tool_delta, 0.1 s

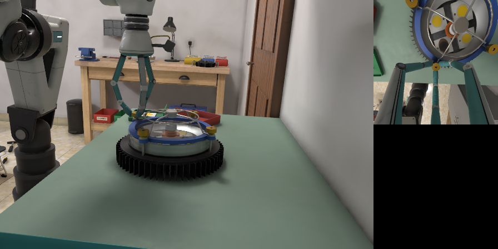R -122 194 759, 0 100 0, -56 0 -83, 19, tips 0 -15 198, 13 8 199, -15 8 199. Base. Camera 294, 1 28 96, 100 -4 0

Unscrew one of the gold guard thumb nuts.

R500500500500500500507t500496500i503502500m498502500
